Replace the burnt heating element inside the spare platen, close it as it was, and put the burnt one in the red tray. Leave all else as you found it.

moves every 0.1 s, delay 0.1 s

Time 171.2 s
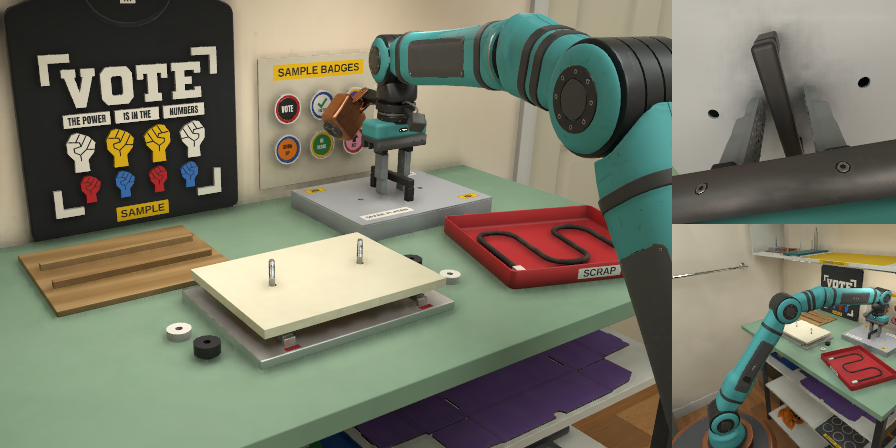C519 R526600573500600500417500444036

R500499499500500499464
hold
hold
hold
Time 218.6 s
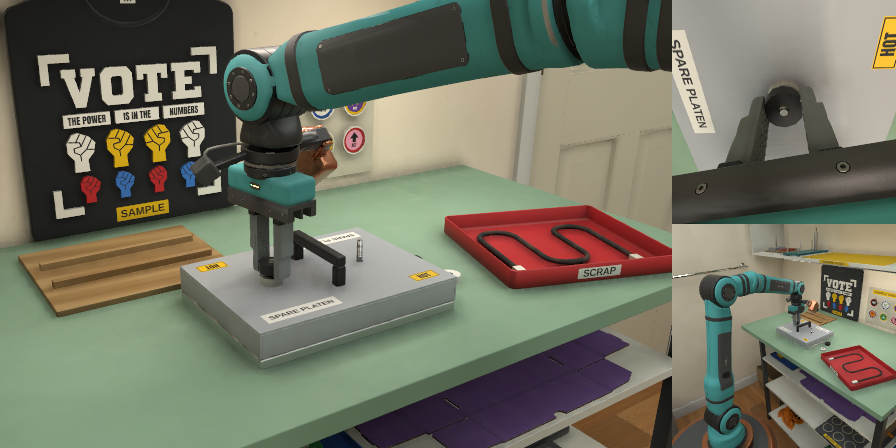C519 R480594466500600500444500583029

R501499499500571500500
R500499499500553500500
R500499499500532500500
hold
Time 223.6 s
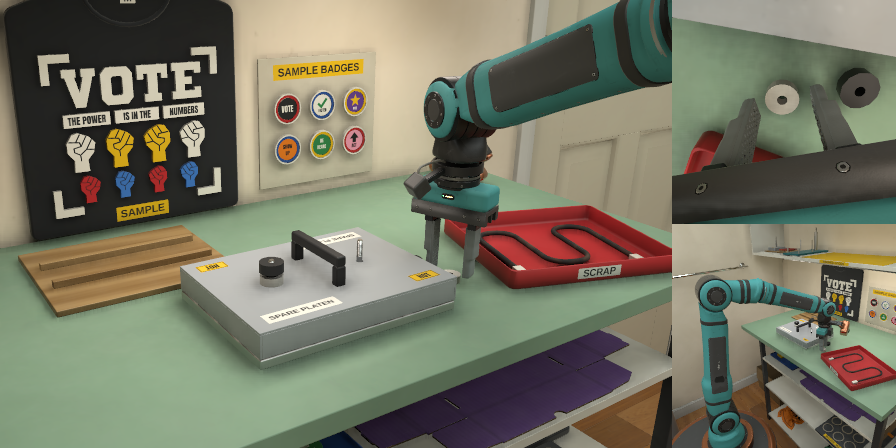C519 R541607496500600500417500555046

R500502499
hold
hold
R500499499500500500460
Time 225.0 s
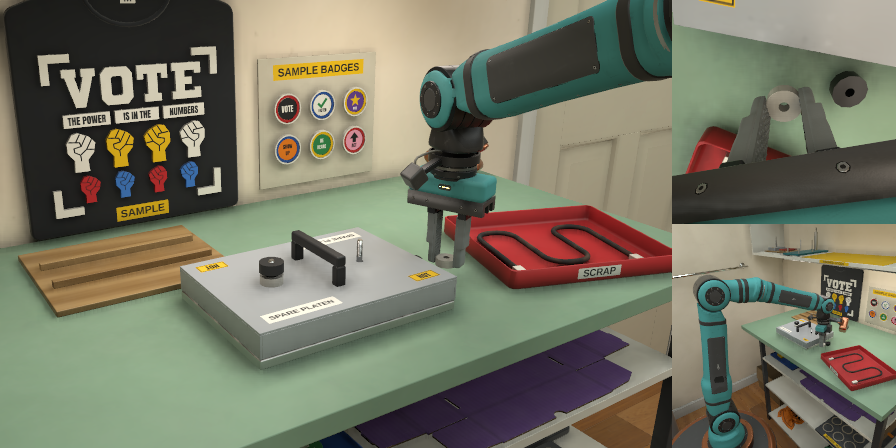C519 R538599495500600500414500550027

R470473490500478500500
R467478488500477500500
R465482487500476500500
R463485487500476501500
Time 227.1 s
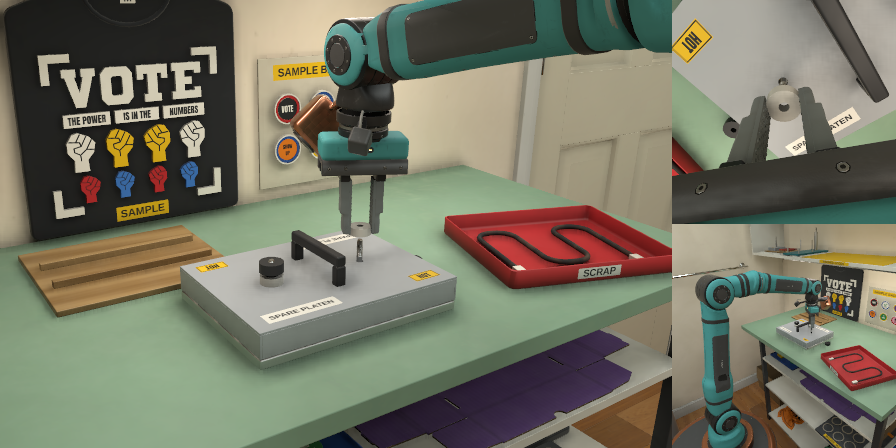C519 R508587485500600500401500486027

R502508499
R501512499
R501519499
R500523499
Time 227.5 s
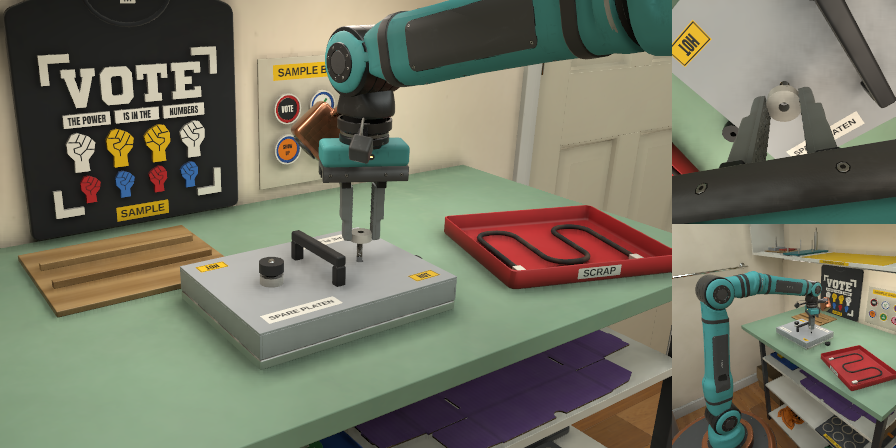C519 R508591485500600500401500486027

R500522500
R501515499
R501508500
R501502499
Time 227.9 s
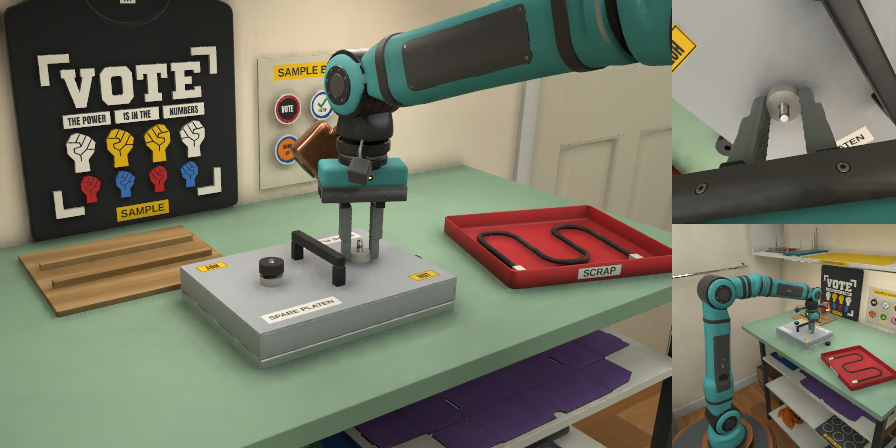C519 R508597485500600500401500486027

hold
hold
R500499499500500500517
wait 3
R501499500
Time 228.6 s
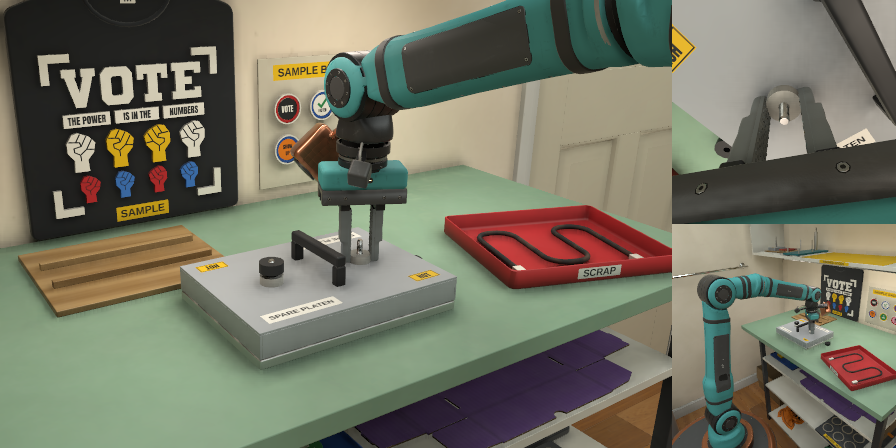C519 R508597485500600500401500486027

hold
hold
hold
R501496499
R502482501500501500500
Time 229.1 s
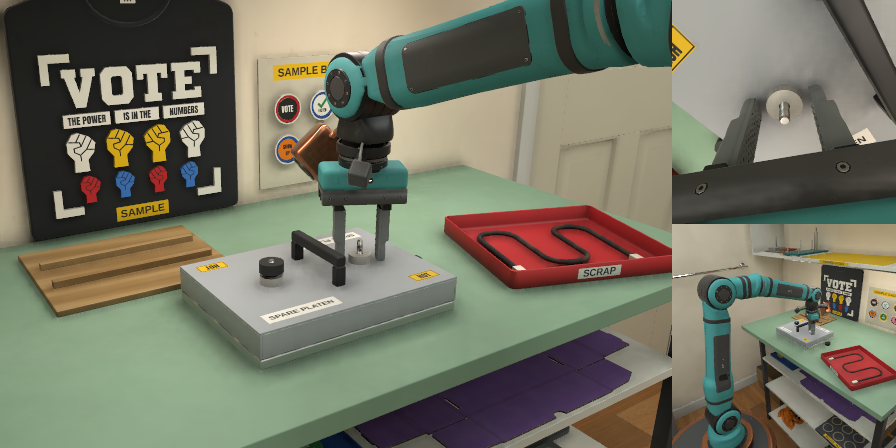C519 R508597485500600500401500486044

R505467503500503500500
R510460508500510500500
R515463513500517500503
R520476519500523500500
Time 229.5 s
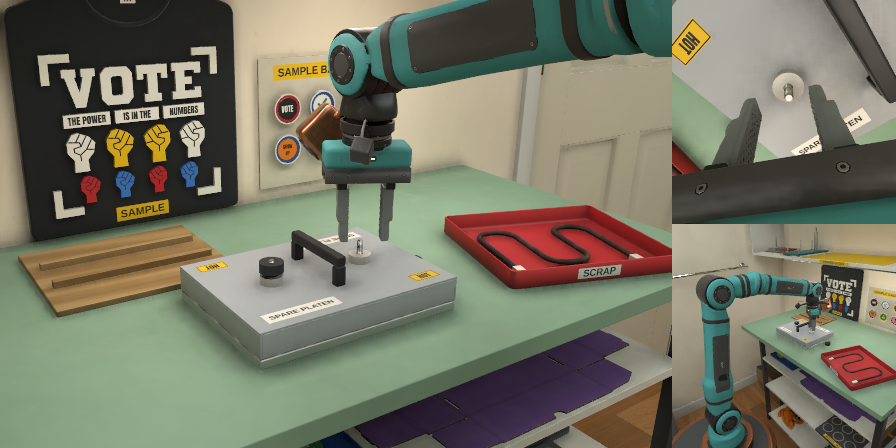C519 R510587487500600500400500493047

R524489524500525500500
R527501526500526500500
R527509526500526500500
R526516524500526500500
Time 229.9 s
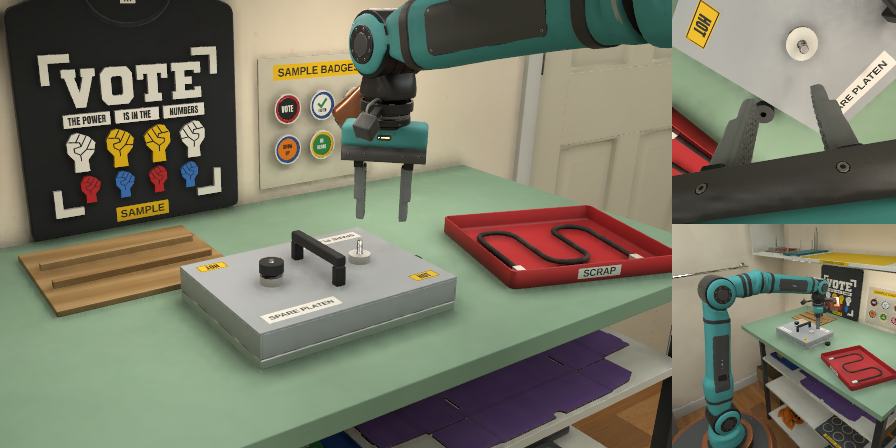C519 R518586495499600500402499520047

R524520523500526500500
R523523521500526500500
R522525520500526499500
R519528517500524499500
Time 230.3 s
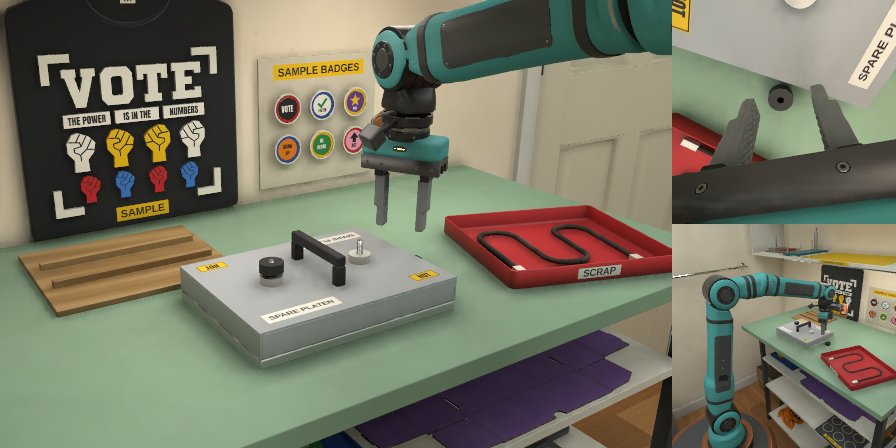C519 R525592502499600500411499546047

R515528514500520499500
R510521509500513500500
R505512505501507500500
hold
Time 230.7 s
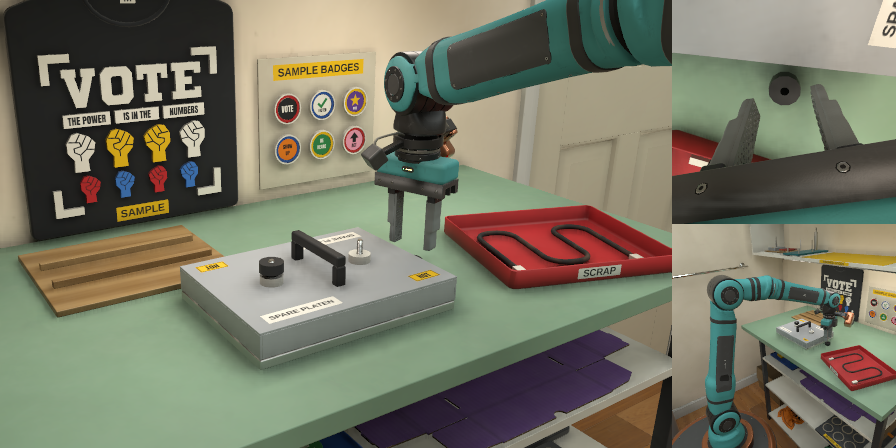C519 R528600505500600500421500561047

hold
hold
R500499499500500500500
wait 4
R500498499
hold
hold
R499500498500503500500
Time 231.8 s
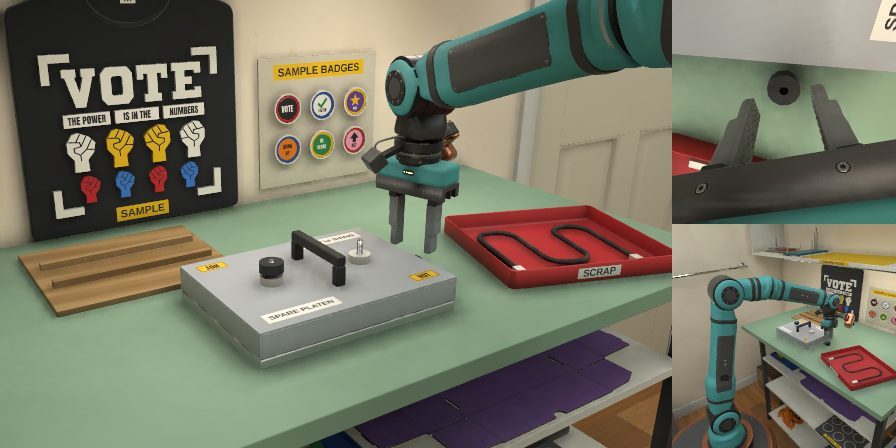C519 R528600506500600500421500562047

R499503498500505500500
R499511498500505500500
R499519499
R500522499
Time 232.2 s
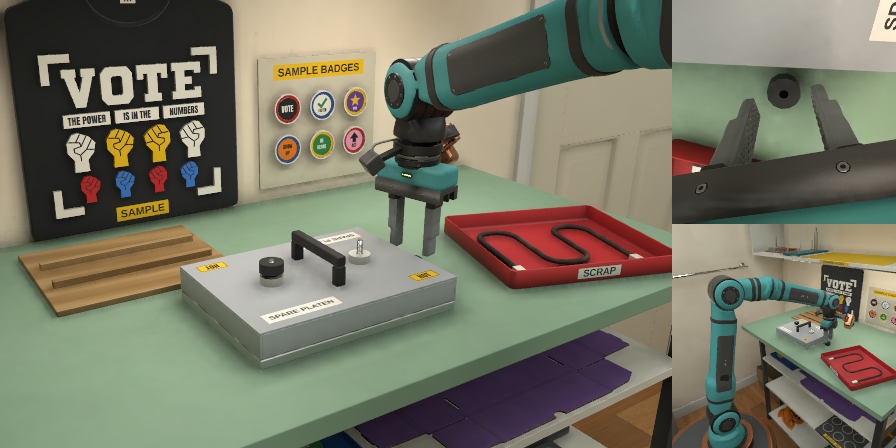C519 R528603505500600500424500565047

R500520499
R500512499
hold
hold
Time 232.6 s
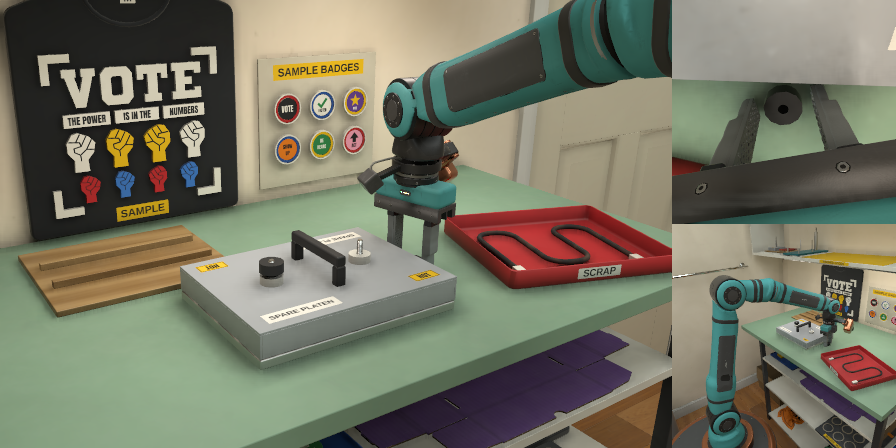C519 R528608505500600500424500566047

hold
R501499499500500500460
R501499499500500500460
R501499499500500500460
R500499499500500500471
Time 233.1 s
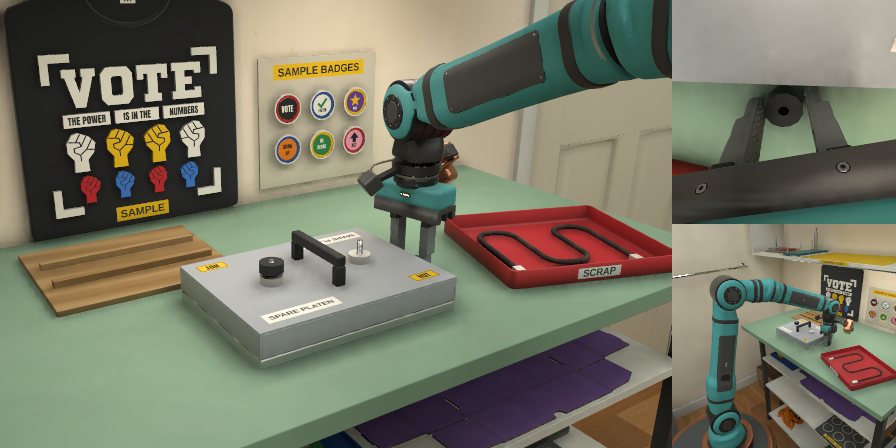C519 R528608505500600500424500565029

hold
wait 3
R499481498
R498464497500498500500
R497455496500485500500
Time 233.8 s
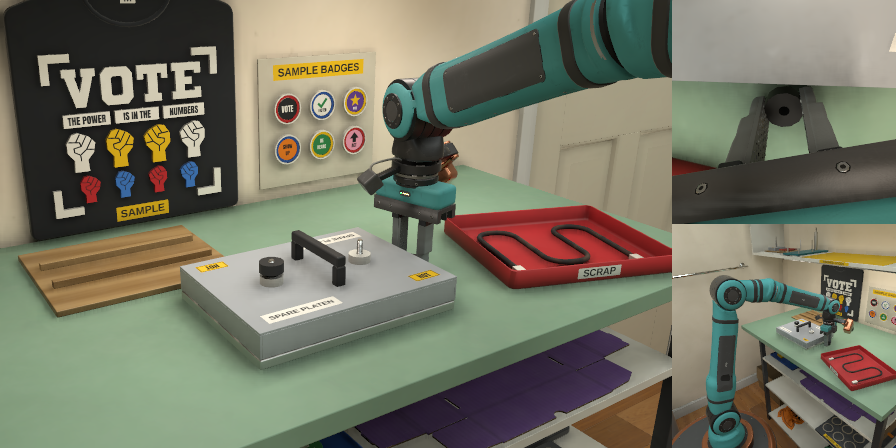C519 R528605505500600500424500565029

R496459495500470500500
R495468493500457500500
R493474492500450500500
R491477489500447500500
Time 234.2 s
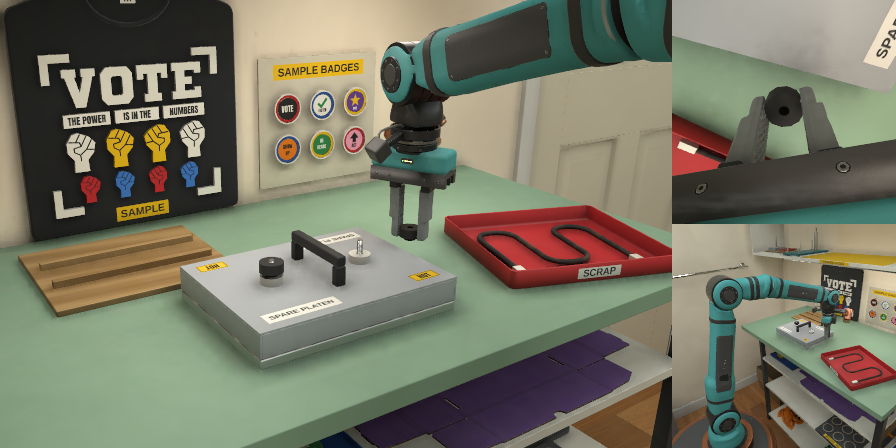C519 R526594504500600500406500534029

R489479488500447500500
R487483486500447501500
R486486485500447501500
R484489483500446501500
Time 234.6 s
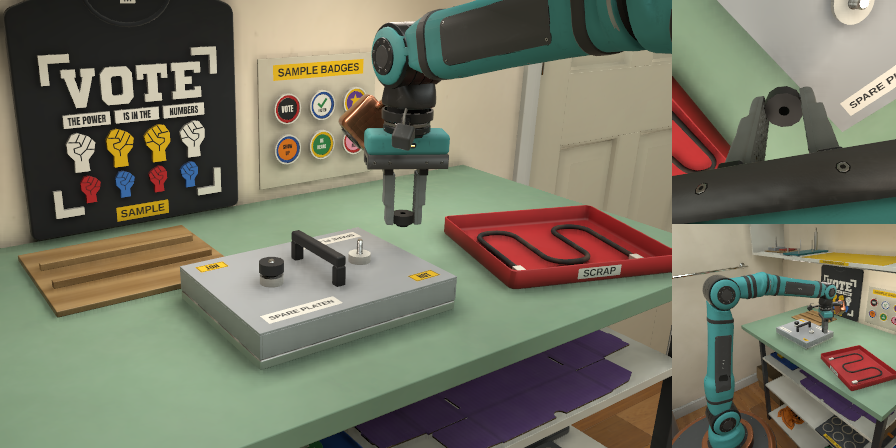C519 R523588500500600500402500479029

R483490482500446500500
R483492482500446500500
R483493482500447500500
R483495481500447500500
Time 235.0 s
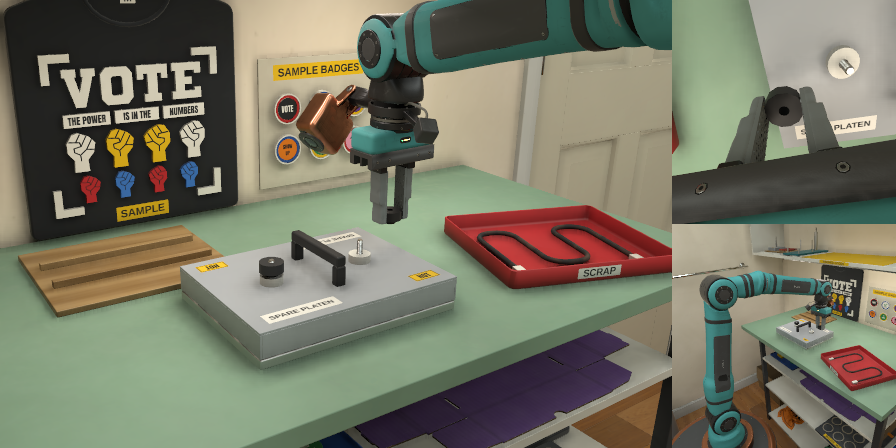C519 R517586495500600500430500429029

R483496481500447500500
R483497481500446500500
R483498482499447500500
R484501482499450500500
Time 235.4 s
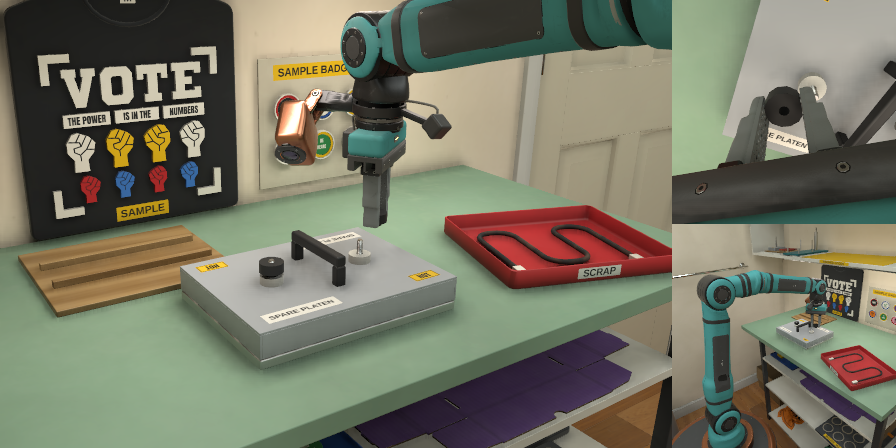C519 R512585489500600501479501402029

R485504484499455500500
R490504488499468500500
hold
hold
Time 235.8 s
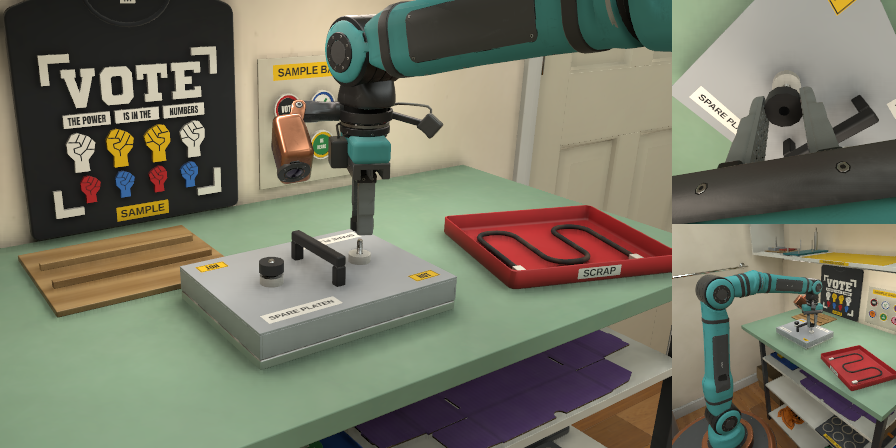C519 R508587485500600500518500402029

hold
R500499499
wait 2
R500501499501500501500
R501504500
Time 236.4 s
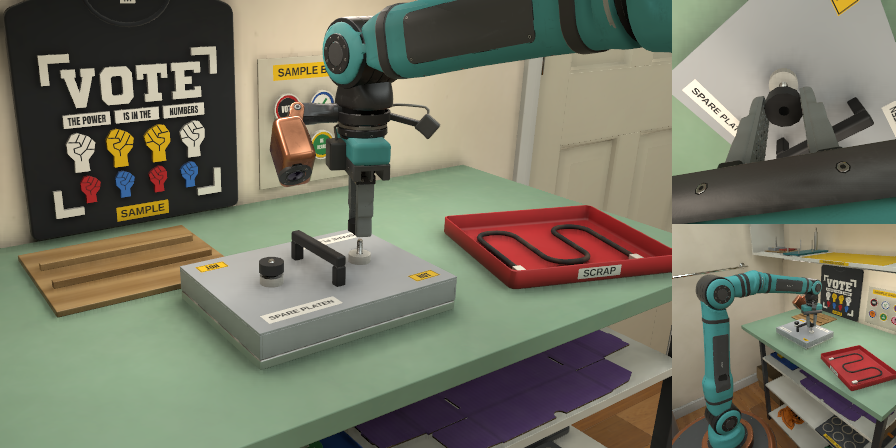C519 R508587485500600500520500402029

R501508499
R501511500
R501511499
R500509499
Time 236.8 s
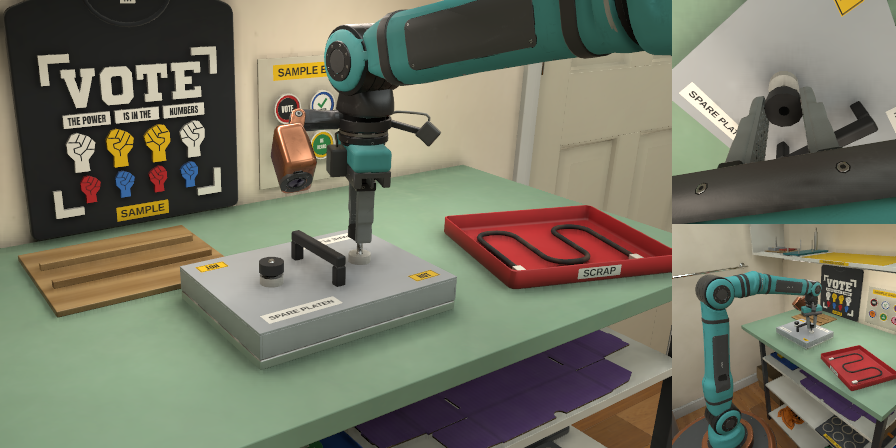C519 R508590485500600500520500402029

R500508499
R500506499
R500505499
hold
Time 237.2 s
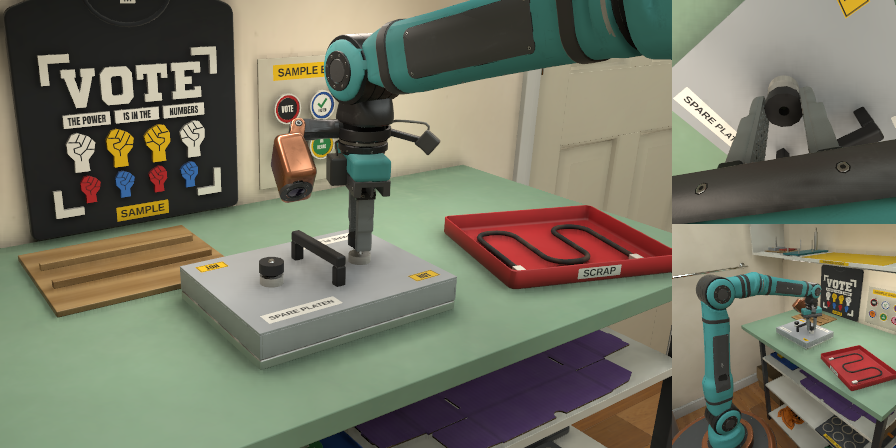C519 R508592485500600500520500402029

hold
hold
R500499499500522500500
R500499499500545500500
R500499499500565500500
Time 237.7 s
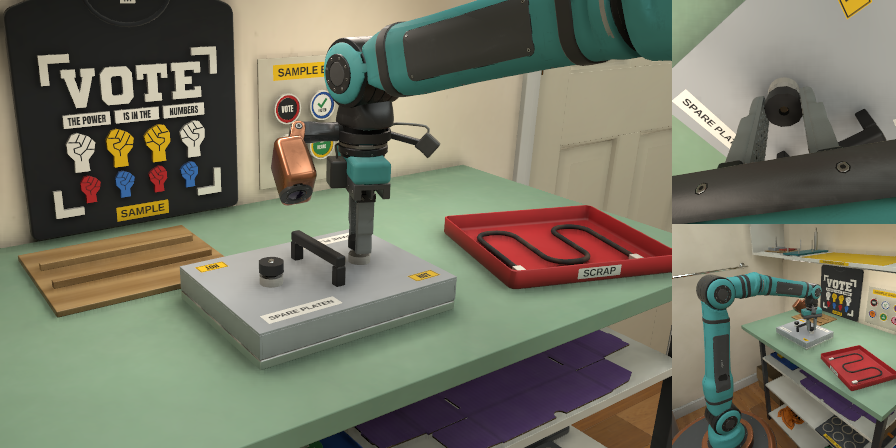C519 R508593485500600500512500401029

R500500499500573500500
R500499499500575501500
R500499499500576501500
R500499499500576500500
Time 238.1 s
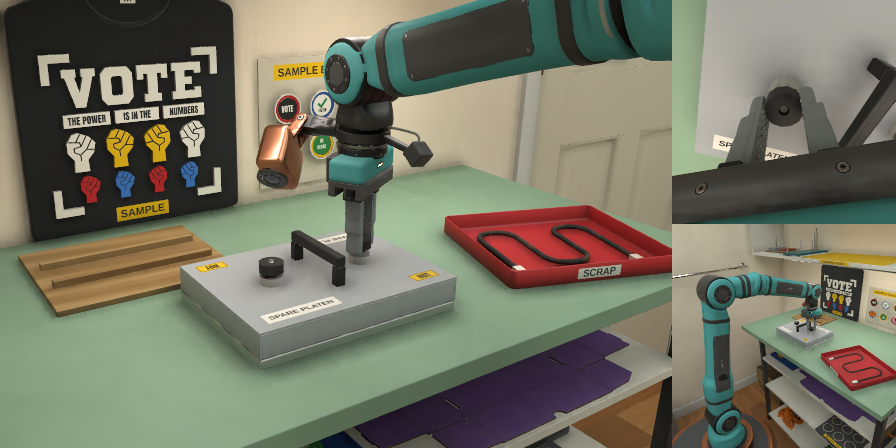C519 R508593485500600500442500419029

R500499499500576500500
R500499499500576500500
R500499499500577500500
R500499500500577500500
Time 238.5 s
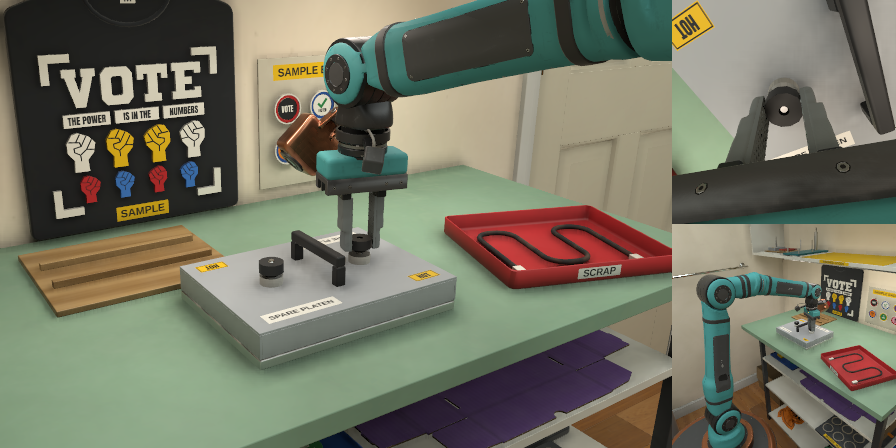C519 R508593485500600500401500485029

R500500500500577500500
R500500500500576500500
R500500500500576500500
R500499499500576500500
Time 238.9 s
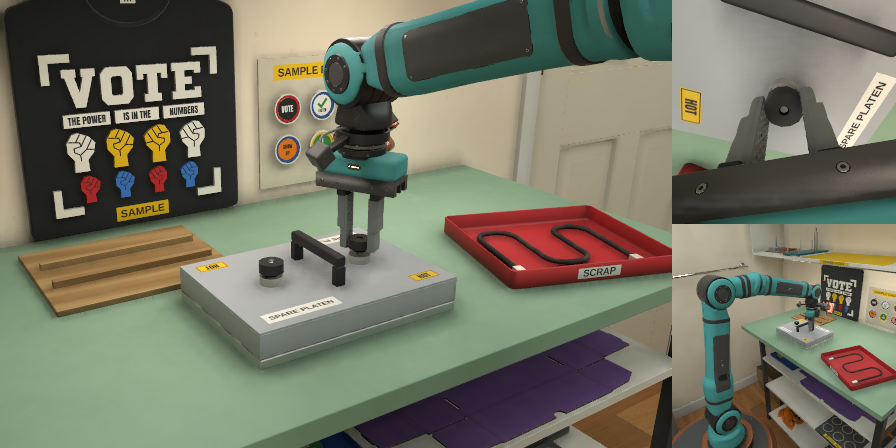C519 R508593485500600500421500561029

R500499499500576500500
R500499499500576500500
R500499499500576500500
R501499499500576500500
